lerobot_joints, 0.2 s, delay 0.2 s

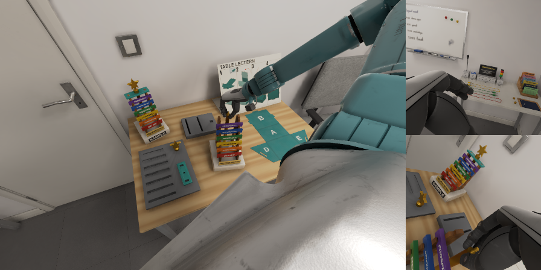R joints -11 116 -29 120 30 -11 78, 372 -442 1033, 0 0 -100, 99 12 0, 7, tips 15 36 124, 22 57 125, 4 58 125. L joints 26 119 -5 138 -118 89 -22, 381 484 1344, 75 14 -64, 15 -99 -4, 96, tips 15 12 123, 21 -106 124, 4 -106 125. Torso joints 427. Base. Head -42 51. Camera 91 -51 1478, 47 -42 -77, -67 -75 0
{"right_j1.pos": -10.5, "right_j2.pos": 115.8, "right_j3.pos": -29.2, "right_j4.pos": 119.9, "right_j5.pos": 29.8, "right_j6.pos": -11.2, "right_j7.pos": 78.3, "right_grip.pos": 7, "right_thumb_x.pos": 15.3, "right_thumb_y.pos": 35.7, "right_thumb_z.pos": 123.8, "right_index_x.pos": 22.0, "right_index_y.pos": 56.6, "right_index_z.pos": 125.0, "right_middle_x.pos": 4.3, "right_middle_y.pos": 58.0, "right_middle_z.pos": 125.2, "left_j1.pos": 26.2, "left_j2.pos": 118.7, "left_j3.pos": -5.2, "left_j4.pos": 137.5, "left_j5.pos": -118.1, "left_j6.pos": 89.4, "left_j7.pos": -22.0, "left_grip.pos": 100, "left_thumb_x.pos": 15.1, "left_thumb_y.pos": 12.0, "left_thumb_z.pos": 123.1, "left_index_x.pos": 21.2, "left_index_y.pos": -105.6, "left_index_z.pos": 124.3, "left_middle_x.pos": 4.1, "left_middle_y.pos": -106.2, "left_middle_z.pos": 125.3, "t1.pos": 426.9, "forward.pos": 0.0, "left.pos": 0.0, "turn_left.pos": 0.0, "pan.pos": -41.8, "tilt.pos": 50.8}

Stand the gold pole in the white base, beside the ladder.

{"right_j1.pos": -9.9, "right_j2.pos": 115.5, "right_j3.pos": -29.7, "right_j4.pos": 120.5, "right_j5.pos": 29.5, "right_j6.pos": -11.7, "right_j7.pos": 78.4, "right_grip.pos": 0, "right_thumb_x.pos": 17.5, "right_thumb_y.pos": 51.7, "right_thumb_z.pos": 117.8, "right_index_x.pos": 20.7, "right_index_y.pos": 46.5, "right_index_z.pos": 121.0, "right_middle_x.pos": 4.7, "right_middle_y.pos": 50.3, "right_middle_z.pos": 121.5, "left_j1.pos": 26.2, "left_j2.pos": 118.7, "left_j3.pos": -5.2, "left_j4.pos": 137.5, "left_j5.pos": -118.1, "left_j6.pos": 89.4, "left_j7.pos": -22.0, "left_grip.pos": 100, "left_thumb_x.pos": 15.1, "left_thumb_y.pos": 11.9, "left_thumb_z.pos": 123.1, "left_index_x.pos": 21.2, "left_index_y.pos": -105.6, "left_index_z.pos": 124.3, "left_middle_x.pos": 4.1, "left_middle_y.pos": -106.1, "left_middle_z.pos": 125.3, "t1.pos": 427.0, "forward.pos": 0.0, "left.pos": 0.0, "turn_left.pos": 0.0, "pan.pos": -41.8, "tilt.pos": 50.8}
